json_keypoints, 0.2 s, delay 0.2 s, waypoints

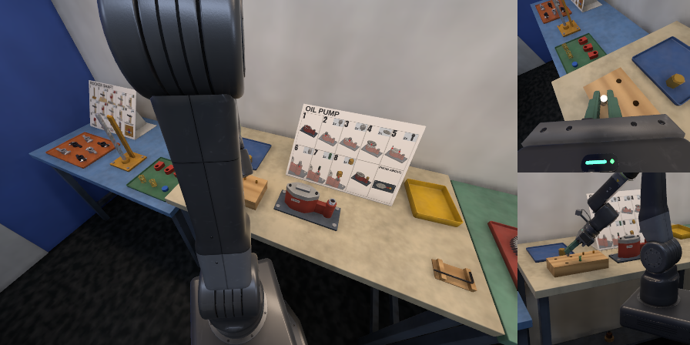R 465 5 964, 67 31 -67, 43 -90 0, 12. Camera -89 -21 1477, 70 -18 -70, -25 -97 0
{"arm": {"points": [384.2, -33.0, 1044.1, 457.9, 19.4, 963.5, 471.7, -10.0, 963.6]}}

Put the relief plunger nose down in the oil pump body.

{"arm": {"points": [304.9, -119.0, 1084.4, 392.3, -101.0, 1003.5, 394.2, -121.0, 1003.6]}}
